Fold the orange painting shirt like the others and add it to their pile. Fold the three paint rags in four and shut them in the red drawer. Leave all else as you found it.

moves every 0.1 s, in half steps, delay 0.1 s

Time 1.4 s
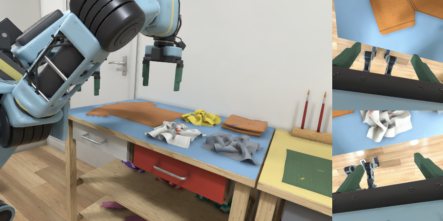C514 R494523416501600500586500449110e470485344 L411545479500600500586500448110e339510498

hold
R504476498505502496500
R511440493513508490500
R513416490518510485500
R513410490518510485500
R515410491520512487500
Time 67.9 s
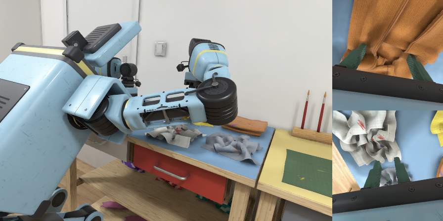C514 R527542444500600500552500586029e531523376 L451571513500600500572500430089e377519535

L498502496500476500500e497490498
L498502496500478500500
L498502496500480500500
L498502496500486500500
hold
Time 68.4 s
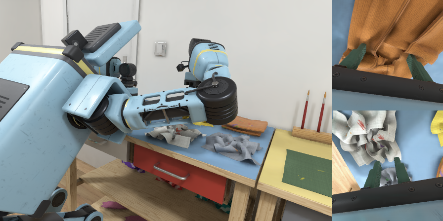C514 R527542444500600500552500586029e531523376 L450571512500600501585500447089e376518534

L500502500
hold
hold
L500502500499508502500
L502502501500516500500
L502502501500518500500
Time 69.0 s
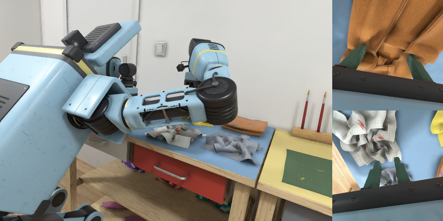C514 R527542444500600500552500586029e531523376 L450571512499600500584501446089e376518534

L499502502500518500500
L502502501500520500500
L502502501500520500500
L500502500500520500500
L499502502500518500500
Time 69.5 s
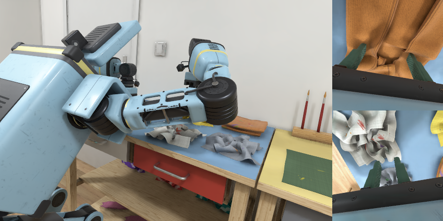C514 R527542444500600500552500586029e531523376 L450571512500600500573500432089e376519535

L499502502500512500500
hold
L500502500
hold
L502500501
L500482504500504500500e498486496
L500462507500508500500
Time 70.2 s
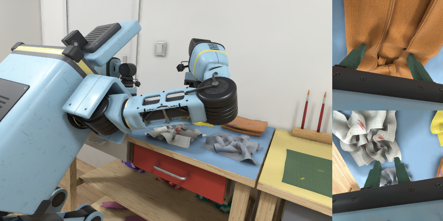C514 R527542444500600500552500586029e531523376 L450571512500600500569500427089e376520535

L500450507500510500500
L499452509500512500494
L499466516500522500500
L499480525500532500494
L497488528500536500500
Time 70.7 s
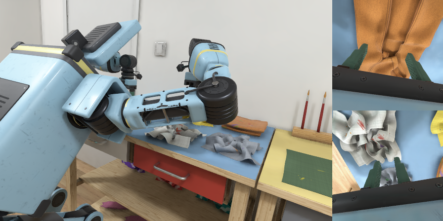C514 R527542444500600500552500586029e531523376 L450560515500600500559500420083e376515533

L497488528500536500494
L499488528500536500500e497498501
L497488528500536500494
L497488528500536500500
L498488529500536500494
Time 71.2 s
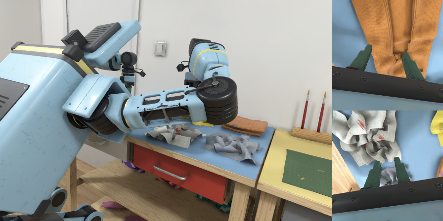C514 R527542444500600500552500586029e531523375 L449557523500600500529500404066e374516534

L499488528502536501500
L498488527502536501494
L498488527500536500500
L497488528500536500494
L498488527501536498500e500496500
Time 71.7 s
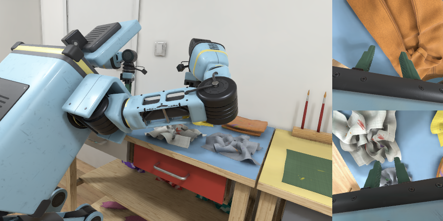C514 R527542444500600500552500586029e531523375 L449553530500600500494500400054e374517535

L498488527501538498494e498492499
L498488527500538500500
L498488529500536500494
L499488528500536500500
L498486527502536501494
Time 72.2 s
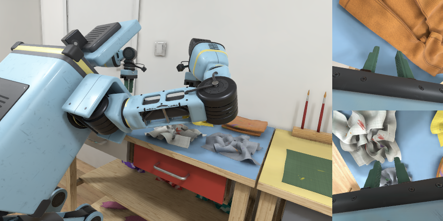C514 R527542444500600500552500586029e531523375 L448550538500600500460500408036e374517535

L498488527502536501500
L498488527501534498500
L498494518500520500500
L499498506500506500500
hold
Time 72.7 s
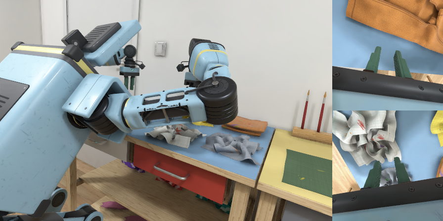C514 R527542444500600500552500586029e531523375 L447547545500600500435500424030e375517534

hold
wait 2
R501500498
R504500498
R505500496500502500500
R506498494501504498500
